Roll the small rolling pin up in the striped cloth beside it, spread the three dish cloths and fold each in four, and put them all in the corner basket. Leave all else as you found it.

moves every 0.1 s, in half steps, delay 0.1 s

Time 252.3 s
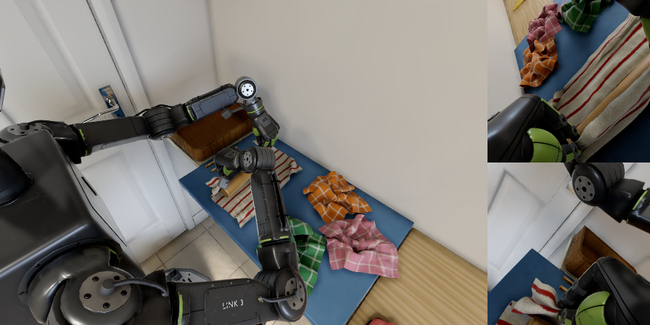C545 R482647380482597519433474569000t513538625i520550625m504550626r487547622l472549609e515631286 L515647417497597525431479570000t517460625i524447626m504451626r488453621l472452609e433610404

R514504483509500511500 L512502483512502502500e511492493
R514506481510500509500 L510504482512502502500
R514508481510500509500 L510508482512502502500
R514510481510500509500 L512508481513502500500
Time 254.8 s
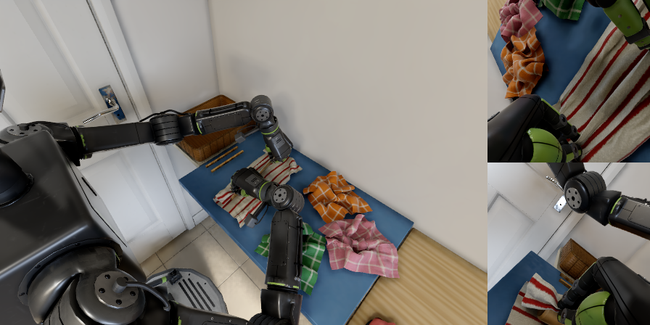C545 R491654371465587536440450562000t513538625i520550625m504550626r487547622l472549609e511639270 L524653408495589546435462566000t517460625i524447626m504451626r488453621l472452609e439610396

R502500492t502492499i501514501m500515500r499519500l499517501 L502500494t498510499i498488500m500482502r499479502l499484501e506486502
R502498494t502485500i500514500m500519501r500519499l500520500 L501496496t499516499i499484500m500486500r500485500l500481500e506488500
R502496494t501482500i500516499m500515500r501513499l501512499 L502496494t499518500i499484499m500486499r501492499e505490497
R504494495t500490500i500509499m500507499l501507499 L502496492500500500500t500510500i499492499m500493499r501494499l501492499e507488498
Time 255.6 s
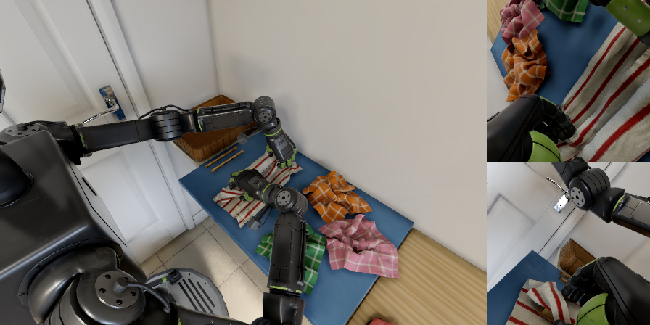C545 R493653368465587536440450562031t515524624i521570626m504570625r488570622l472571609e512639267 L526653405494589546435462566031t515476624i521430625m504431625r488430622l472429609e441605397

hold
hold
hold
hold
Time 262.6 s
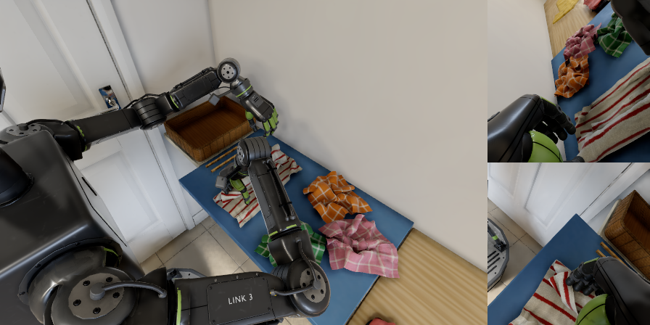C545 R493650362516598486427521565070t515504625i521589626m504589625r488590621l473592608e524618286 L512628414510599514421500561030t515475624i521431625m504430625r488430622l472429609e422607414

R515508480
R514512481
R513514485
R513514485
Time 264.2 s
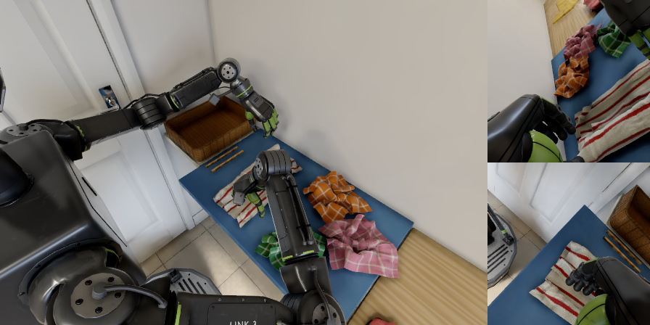C545 R502649351516598486427521565070t515504625i521589626m504589625r488590621l473592608e526616274 L512628414510599514421500561030t515475624i521431625m504430625r488430622l472429609e422607414

hold
R499496502
R503492505503500505500
R506488508508500509500
R512482514513500512500
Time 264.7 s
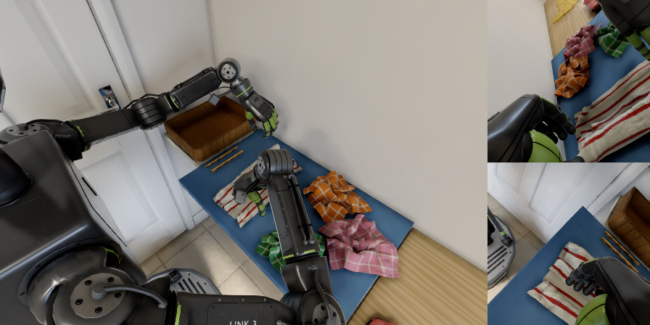C545 R503649352514598488427518565070t515504625i521589626m504589625r488590621l473592608e526616275 L512627414510599514421500561030t515475624i521431625m504430625r488430622l472429609e422607414

R515478519516500516500
R516476522515500518500
R516478522515500518500
R516478522517500518500
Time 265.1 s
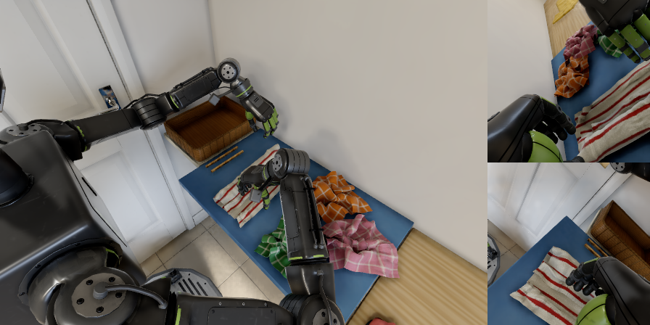C545 R506644358500600500425500567070t515504625i521589626m504589625r488590621l473592608e526617274 L512627414510598514421500561030t515475624i521431625m504430625r488430622l472429609e422607414

R516478522517500518500
R515476519515500518500
R515476519515500518500
R515480519515500518500
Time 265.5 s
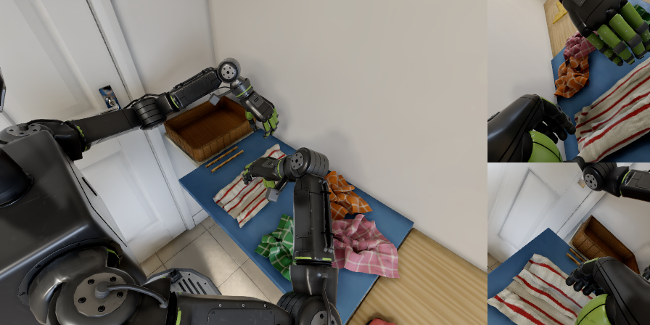C545 R509640362488599510426484566070t515504625i521589626m504589625r488590621l473592608e525619274 L512627414510598514421500561030t515475624i521431625m504430625r488430622l472429609e422607414

R513482519514500515500
R510486516512500510500
R505488510508500507500
R503492505
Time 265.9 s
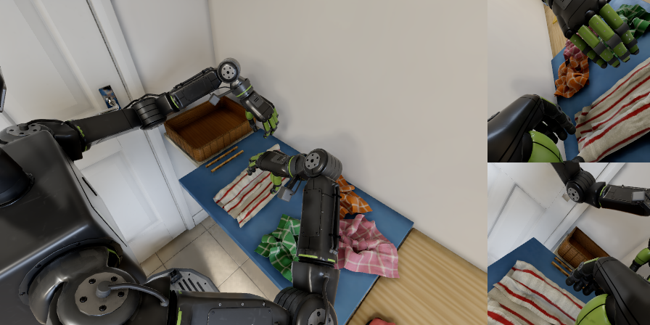C545 R512637367478595520429470564070t515504625i521589626m504589625r488590621l473592608e524620276 L512628414510599514421500561030t515475624i521431625m504430625r488430622l472429609e422607414

R500496500501500503500
R498498499
hold
hold
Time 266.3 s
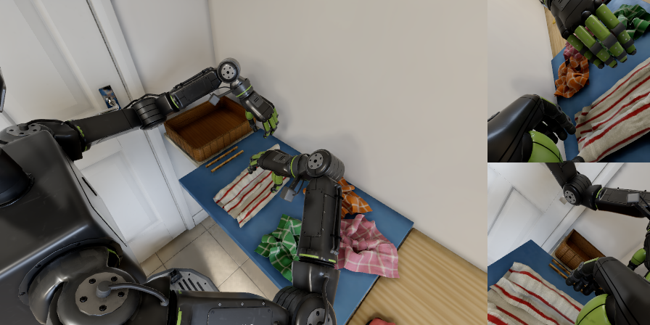C545 R512636367477595521429469563070t515504625i521589626m504589625r488590621l473592608e524621276 L512628414510598514421500561030t515475624i521431625m504430625r488430622l472429609e422607414

hold
Rt505502500i500503499
Rt531520499i501515497m500510500r500504500
Rt553545486i503533488m500532498r499514499l497505498
Rt550568468i505543479m500552485r497535491l493518490
Rt517575455i504533480m500545482r496542483l490524485
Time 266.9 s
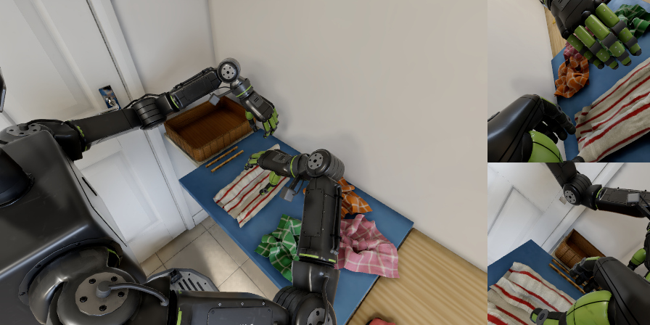C545 R512636367477595521429469563065t558532619i523613619m504611626r487600621l471594608e524621276 L512628414510599514421500561030t515475624i521431625m504430625r488430622l472429609e422607414

Rt488560461m500526484r496533483l490526479
Rt481533477i501508492m500511491r498517488
Rt489512492i501506494m500507493r499509492l497508491
Rt494503500m500506495r499506494
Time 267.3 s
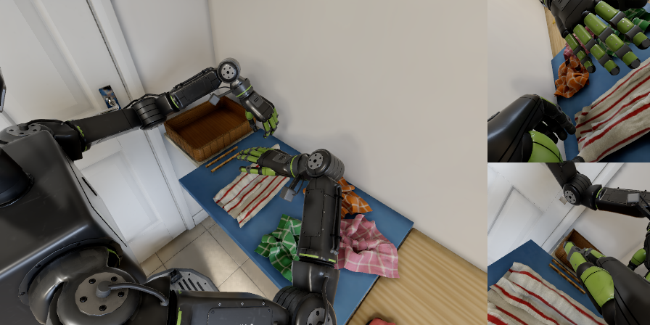C545 R512636367477595521429469563027t559602574i526640600m504649606r483640603l461620590e524621276 L512628414510599514421500561030t515475624i521431625m504430625r488430622l472429609e422607414

Rt518490500
Rt517492499
Rt516491498m500502498
Rt515490496m500503496
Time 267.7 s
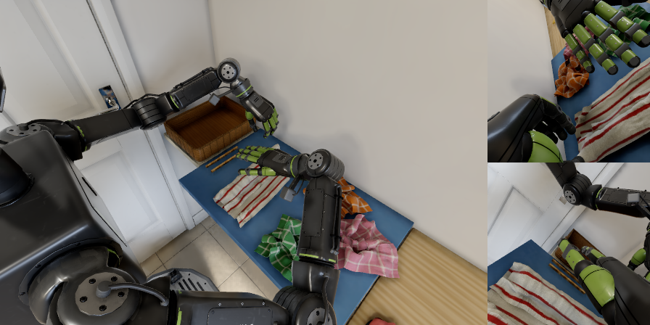C545 R512636367477595521429469563039t574595573i527643597m504654602r482645598l461620589e524621276 L512627414510599514421500561030t515475624i521431625m504430625r488430622l472429609e422607414

Rt512492497
Rt508495498
Rt507495498
Rt510491497
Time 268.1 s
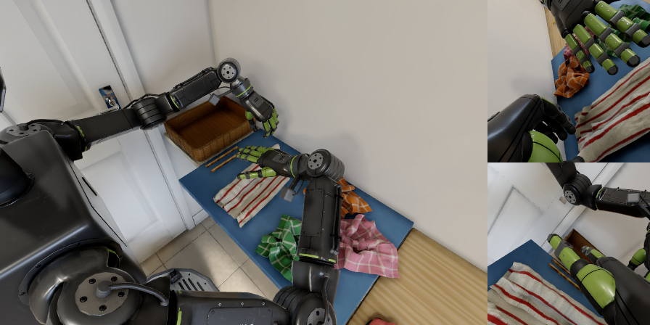C545 R512636367477595521429469563048t586587570i527643597m504656600r482645598l461620589e524621276 L512628414510599514421500561030t515475624i521431625m504430625r488430622l472429609e422607414

Rt512489496
Rt512487496
Rt512486495
Rt511486495
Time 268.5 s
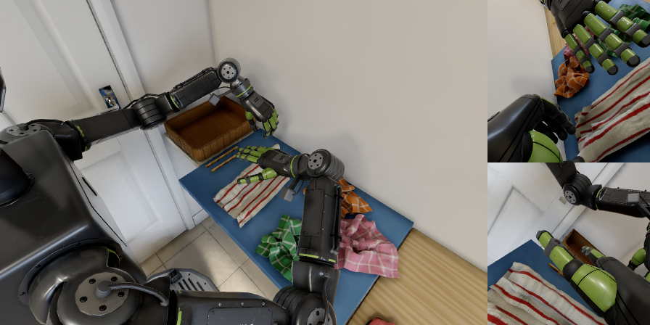C545 R512636367477595521429469563062t601573565i527643597m504656600r482645598l460620588e524621276 L512628414510599514421500561030t515475624i521431625m504430625r488430622l472429609e422607414

Rt511485494
Rt482519506m500498502l500502497
Rt450539512
hold
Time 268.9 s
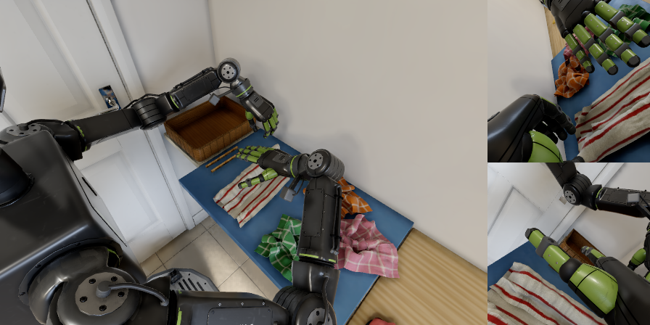C545 R512636367477595521429469563050t590583570i527643597m504652604r482645598l461620589e524621276 L512627414510599514421500561030t515475624i521431625m504430625r488430622l472429609e422607414

Rm501500500
Rt488506500m501500500
Rt494503501
Rm500500499
